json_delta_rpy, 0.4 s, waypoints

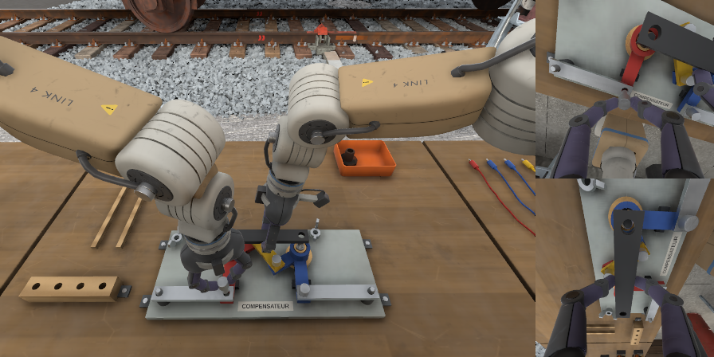R 385 5 91, -3 21 -98, -100 -1 3, 21, tips 0 -19 145, 0 19 146. L 293 81 87, 0 0 -100, 38 -93 0, 13, tips 0 14 145, 0 -15 146. Base. Head 0 45. Camera 102 0 540, 71 0 -71, 0 -100 0

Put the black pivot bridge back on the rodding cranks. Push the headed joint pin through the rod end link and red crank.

{"right": {"position": {"x": -1.2, "y": -1.2, "z": -1.7}, "grip": 0.06, "thumb": {"thumb_x": 0.0, "thumb_y": 22.4, "thumb_z": -9.8}, "index": {"index_x": 0.0, "index_y": -32.2, "index_z": -16.0}}, "left": {"position": {"x": 0.2, "y": 0.2, "z": -1.3}, "grip": 0.00, "thumb": {"thumb_x": 0.0, "thumb_y": -21.2, "thumb_z": -10.8}, "index": {"index_x": 0.0, "index_y": 30.9, "index_z": -17.0}}, "base": {"forward": 0.0, "left": -0.1, "turn_left": 0.0}}
